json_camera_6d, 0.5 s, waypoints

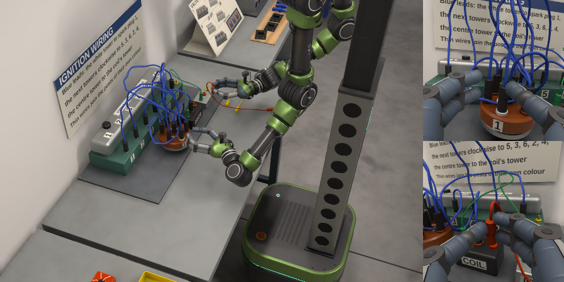R 17 -209 2098, -100 -3 1, 3 -71 70, 6, tips 0 -15 145, 12 8 146, -12 8 147. L -67 -25 1909, -87 -43 23, 47 -60 65, 28, tips 0 23 146, 12 -22 147, -12 -22 147. Base. Camera 1420, 0 -73 -68
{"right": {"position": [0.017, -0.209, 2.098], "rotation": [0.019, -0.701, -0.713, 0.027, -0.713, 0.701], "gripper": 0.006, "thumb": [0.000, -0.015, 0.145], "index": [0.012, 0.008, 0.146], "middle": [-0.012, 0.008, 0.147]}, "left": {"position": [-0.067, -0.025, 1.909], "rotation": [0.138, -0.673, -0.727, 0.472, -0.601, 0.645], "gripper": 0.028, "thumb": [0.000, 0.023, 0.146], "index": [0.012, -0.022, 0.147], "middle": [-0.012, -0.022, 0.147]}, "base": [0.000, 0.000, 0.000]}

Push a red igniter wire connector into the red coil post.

{"right": {"position": [-0.058, -0.194, 2.115], "rotation": [0.010, -0.695, -0.719, 0.028, -0.718, 0.695], "gripper": 0.000, "thumb": [0.000, -0.011, 0.143], "index": [0.012, 0.004, 0.145], "middle": [-0.012, 0.004, 0.145]}, "left": {"position": [-0.068, -0.025, 1.909], "rotation": [0.137, -0.672, -0.728, 0.473, -0.601, 0.645], "gripper": 0.027, "thumb": [0.000, 0.023, 0.146], "index": [0.012, -0.021, 0.146], "middle": [-0.012, -0.022, 0.147]}, "base": [0.000, 0.000, 0.000]}
